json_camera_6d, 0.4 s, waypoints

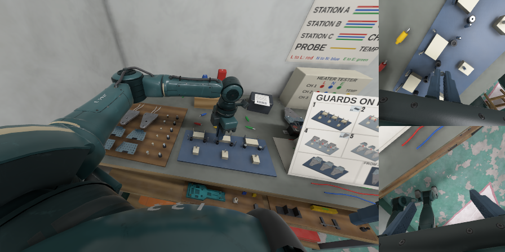R 434 232 266, 0 73 68, 87 34 -36, 110. L 125 41 525, 0 73 69, 21 67 -71, 9. Base. Head 29 43. Camera 460, 0 -73 -68
{"right": {"position": [0.434, 0.232, 0.266], "rotation": [0.492, -0.595, 0.635, 0.871, 0.335, -0.360], "gripper": 0.110}, "left": {"position": [0.125, 0.041, 0.525], "rotation": [0.978, -0.145, 0.151, 0.209, 0.673, -0.709], "gripper": 0.009}, "base": [0.000, 0.000, 0.000], "head": [0.513, 0.751]}

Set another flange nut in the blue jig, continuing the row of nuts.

{"right": {"position": [0.434, 0.232, 0.266], "rotation": [0.492, -0.595, 0.636, 0.871, 0.336, -0.360], "gripper": 0.110}, "left": {"position": [0.185, 0.052, 0.534], "rotation": [0.976, -0.157, 0.150, 0.217, 0.676, -0.704], "gripper": 0.006}, "base": [0.000, 0.001, 0.000], "head": [0.513, 0.751]}
